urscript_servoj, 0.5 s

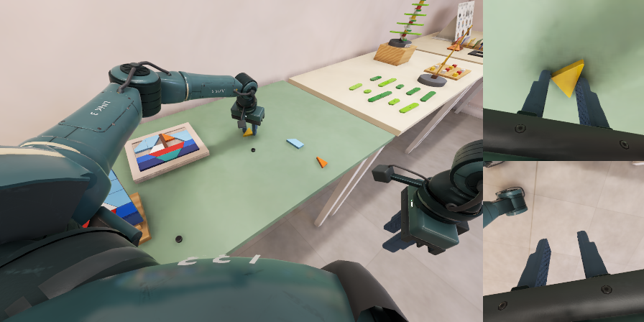R joints 105 45 -111 120 -86 76 -14, 381 -160 81, 0 0 -100, 100 -4 0, 35. L joints 88 35 -105 60 -91 62 -150, 643 297 18, 26 2 -96, -5 100 1, 33. Torso joints 351. Base. Head 29 46. Camera 100 39 460, 61 33 -72, 48 -88 0
servoj([1.8319, 0.7788, -1.9317, 2.0976, -1.4956, 1.3262, -0.2500]) # right
rq_move(175) # right
servoj([1.5399, 0.6144, -1.8384, 1.0452, -1.5912, 1.0795, -2.6186]) # left
rq_move(179) # left
set_torso([0.351])
set_base([0.000, 0.000, 0.0000])
set_head([0.4978, 0.8000])

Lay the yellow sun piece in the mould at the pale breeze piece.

servoj([1.5547, 0.6202, -1.8353, 1.0558, -1.5890, 1.0939, -2.6164]) # left
rq_move(210) # left
set_head([0.4962, 0.8000])
